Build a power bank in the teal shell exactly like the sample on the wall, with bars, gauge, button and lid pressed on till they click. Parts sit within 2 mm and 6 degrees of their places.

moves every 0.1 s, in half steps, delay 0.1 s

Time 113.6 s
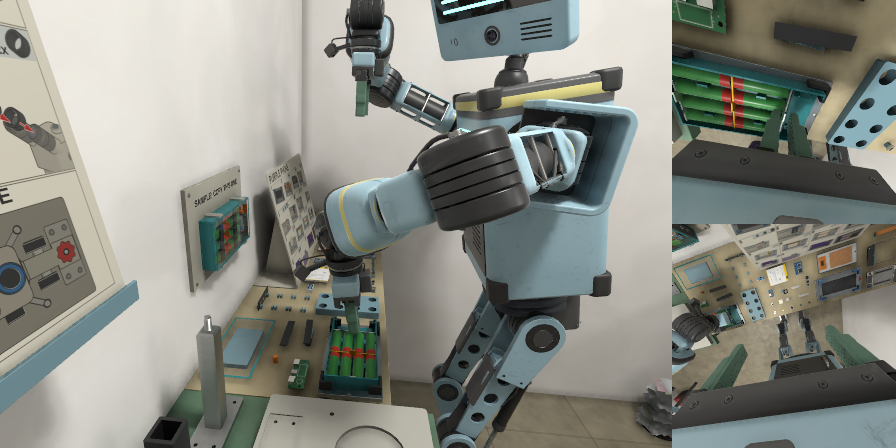C518 R516506482500600500514500599110e535487548 L513608411517599500508498600012e538519351

L491484492498486501500
L482486484497470503500
L470490473497452505500e516492484
L461494465497436505500e519492485
L456496459494428505500
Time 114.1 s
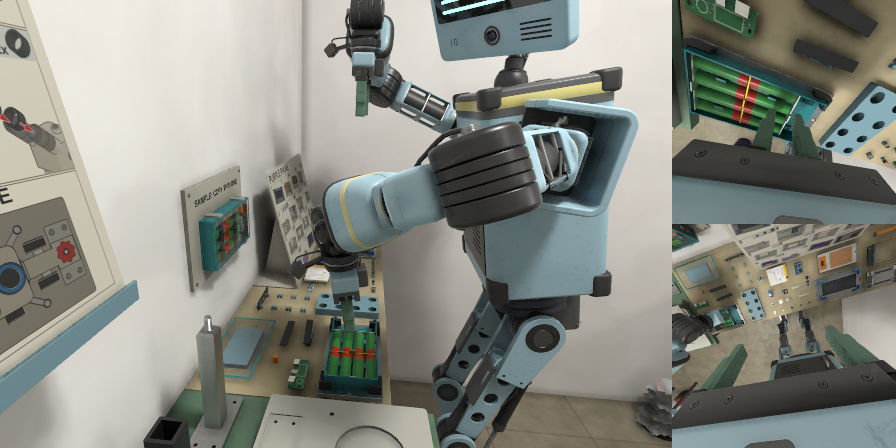C518 R516506482500600500514500599110e535487548 L507604406514599503480500598024e541517347

L453496458494428505500
L457504457494428505500
L456502459494426508500
L454502457494426508500e506498495
L454504457494428505500e500496500
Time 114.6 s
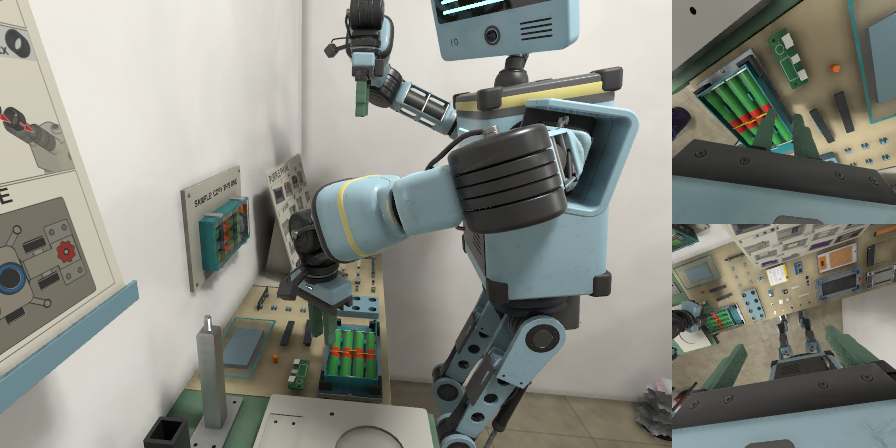C518 R516506482500600500514500599110e535487548 L496604395507600504426502567024e544518345

L457510460494430505500e497500503
L462516464495438507500
L473520473495456504500
L483518486497476503500
L493512495498490501500
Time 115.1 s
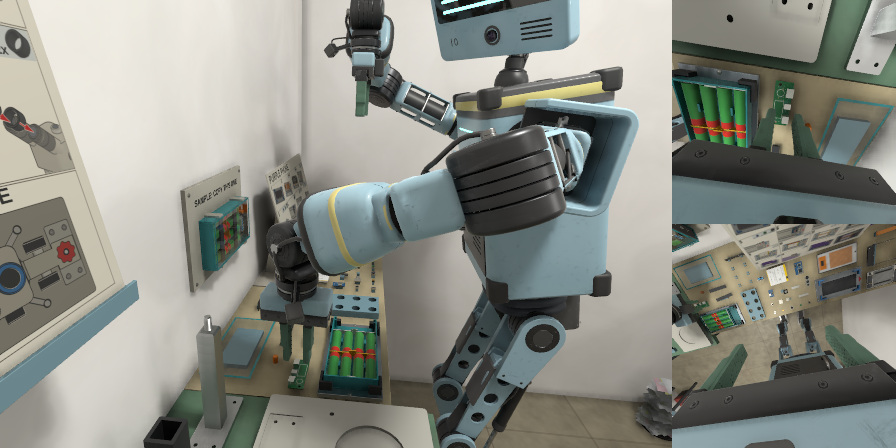C518 R516506482500600500514500599110e535487548 L486608385500600501401500511024e543519346

hold
L500500500
hold
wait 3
L500508500
L502516499500498500500
